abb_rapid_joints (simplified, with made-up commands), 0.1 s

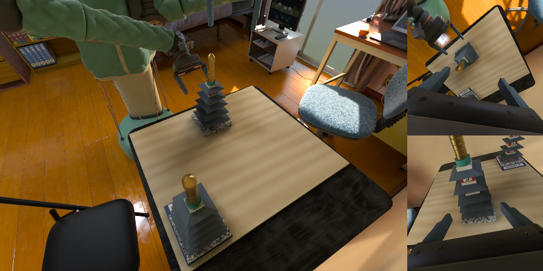R joints 111 -14 -106 115 -135 85 119, 511 392 879, 79 31 -54, 37 -93 0, 110. L joints -44 106 72 112 -68 110 -171, 596 485 1127, 0 0 -100, 52 85 0, 110. Torso joints 487. Camera 1132 310 1319, -63 9 -77, 19 98 -4
T_ROB_R: MoveAbsJ [111.2,-14.2,-105.5,114.5,-135.1,85.0,118.6], v10, fine, tool0;
T_ROB_R: g_MoveTo 110.0;
T_ROB_L: MoveAbsJ [-44.2,106.5,72.3,111.9,-68.3,109.5,-171.4], v10, fine, tool0;
T_ROB_L: g_MoveTo 109.9;
Set_torso [487.0];

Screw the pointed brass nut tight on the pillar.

T_ROB_R: MoveAbsJ [111.8,-14.5,-104.2,117.3,-134.0,87.7,120.2], v300, fine, tool0;
T_ROB_L: MoveAbsJ [-45.2,106.4,73.7,111.6,-68.4,110.1,-171.4], v60, fine, tool0;
